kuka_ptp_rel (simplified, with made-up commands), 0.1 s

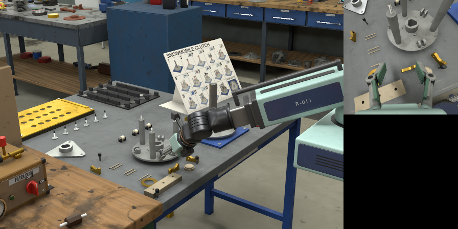R joints -32 71 4 30 -44 -47 -103, 602 204 71, 68 -18 -71, -33 -94 -8, 70. Torso joints 701. Base. Camera -334 1342 795, 59 -72 -36, -78 -62 -2

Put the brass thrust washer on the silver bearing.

PTP_REL {A1 -1.14, A2 -0.64, A3 3.0, A4 2.8, A5 -3.53, A6 1.74, A7 1.21}
